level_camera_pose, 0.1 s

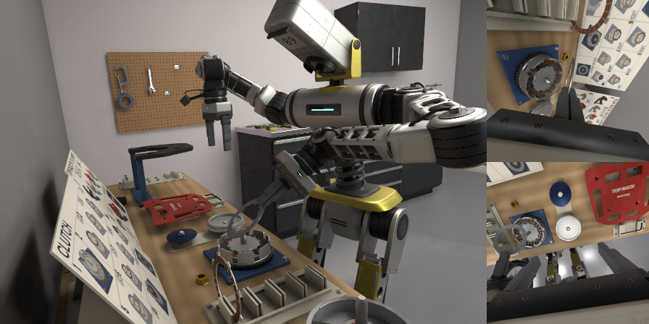R -81 142 904, 0 100 -1, -45 1 89, 110. L 31 258 715, -78 62 -12, -60 -79 -16, 1. Base. Camera 416, -1 22 98, 100 7 0
R480535476500600499455501589110 L508565429422562488440421484001 B500500500

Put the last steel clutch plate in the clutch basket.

L508569431413547489454412490000
